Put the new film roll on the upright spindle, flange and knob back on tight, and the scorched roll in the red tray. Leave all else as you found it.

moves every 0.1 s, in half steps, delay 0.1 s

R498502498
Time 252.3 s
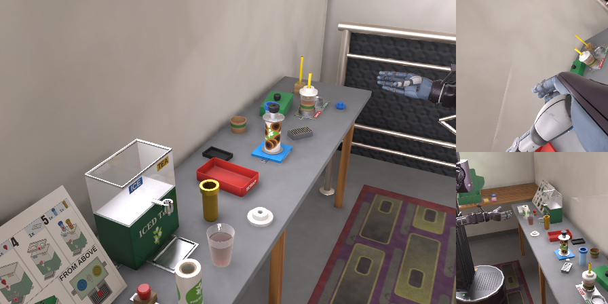C531 R613615538401489493492510599080t513490603i518589604m503590605r489590602l476588586e684633457

B501499503
B502498510
R498504500 B504495520
B507493530
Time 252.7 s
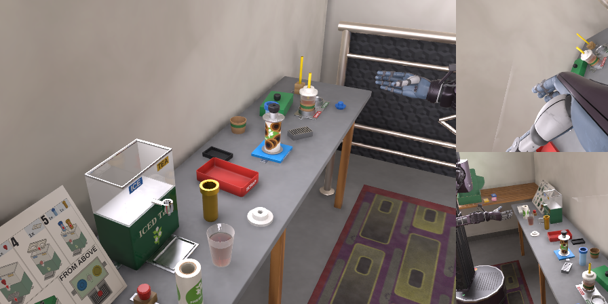C531 R610615538401489491490510599080t513490603i518589604m503590605r489590602l476588586e683633458

B510490540
B511488548
B513486557
B515485564
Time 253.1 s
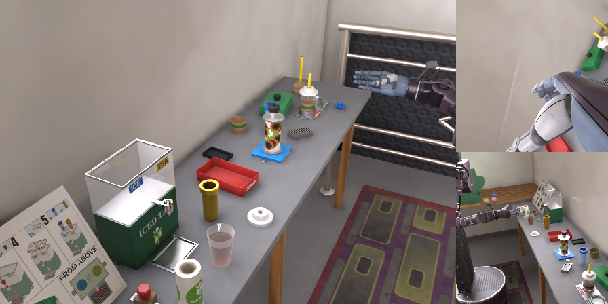C531 R595615540403489479478510597080t513490603i518589604m503590605r489590602l476588586e678633469

B517484571
B518483576
B519482580
B520481582
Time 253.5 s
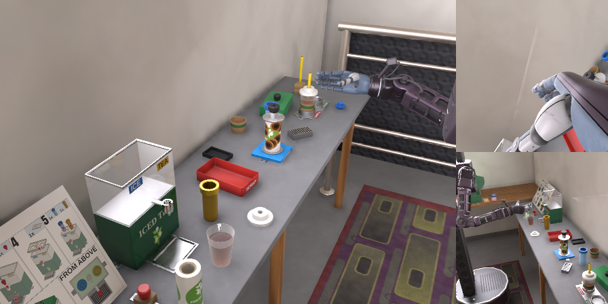C531 R567615540409489459458510590080t513490603i518589604m503590605r489590602l476588586e664633486

B520481582
B520480584
B519481582
B519482580
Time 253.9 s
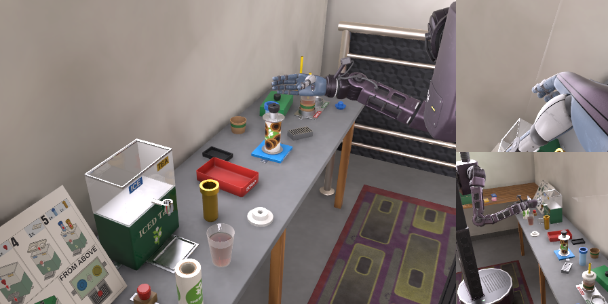C531 R537615532422489439438510578080t513490603i518589604m503590605r489590602l476588586e644633503

B518483575
B517483570
R500502498 B515485564
B513487557
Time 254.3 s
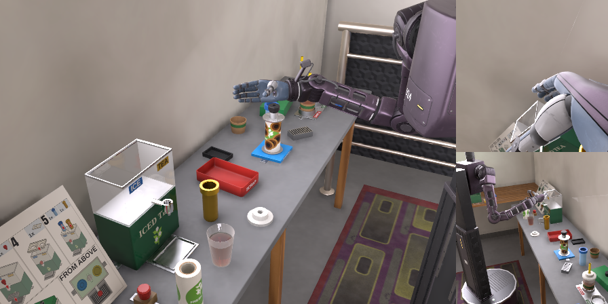C531 R511615519437489423423510562080t513490603i518589604m503590605r489590602l476588586e622633514

B511489548
B509490539
B507493530
B505495520
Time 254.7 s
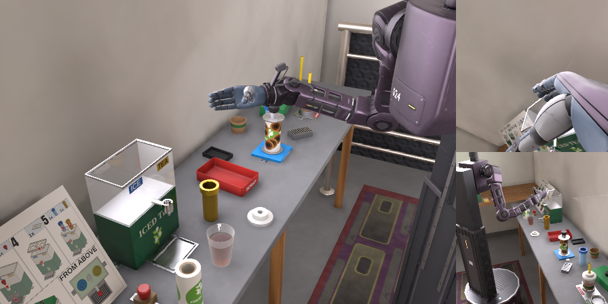C531 R497615508448489415415510551080t513490603i518589604m503590605r489590602l476588586e606633519

B502498510
hold
hold
hold
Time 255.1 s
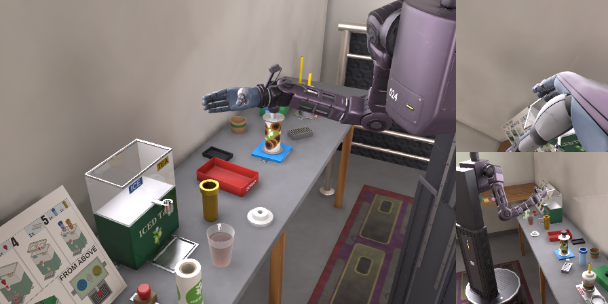C531 R495615506450489414413510549080t513490603i518589604m503590605r489590602l476588586e602633519

hold
hold
hold
hold
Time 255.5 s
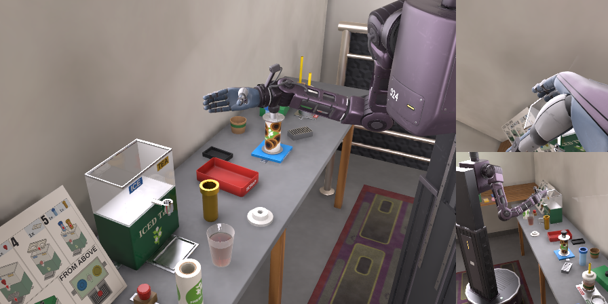C531 R495615506450489414413510549080t513490603i518589604m503590605r489590602l476588586e602633519

hold
R500500502498500500500
R498494513490504500500
R496484533473510499500e501496506
R495472560455516499500e502496508
R499464588437520500500e504494509
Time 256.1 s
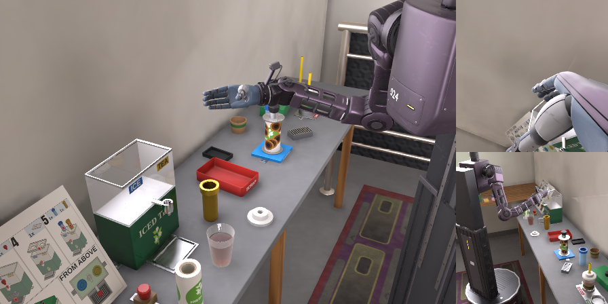C531 R495612510446480418416516551080t513490603i518589604m503590605r489590602l476588586e602633519

R504456617419526503500e503496507
R514454648400530507500e506494509
R529456674384532512500
R549464702368534521500
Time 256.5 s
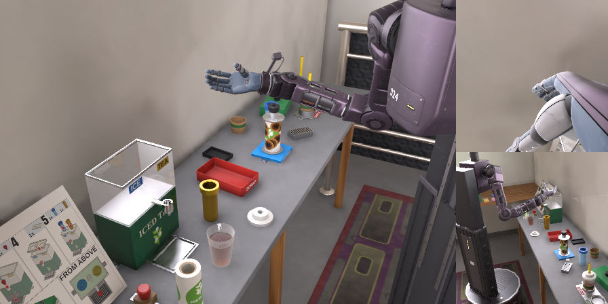C531 R496602536436439453424544547080t513490603i518589604m503590605r489590602l476588586e603632520

R573480720356534534500
R601504727346534548500
R627530724341534563500
R648556710338536578500
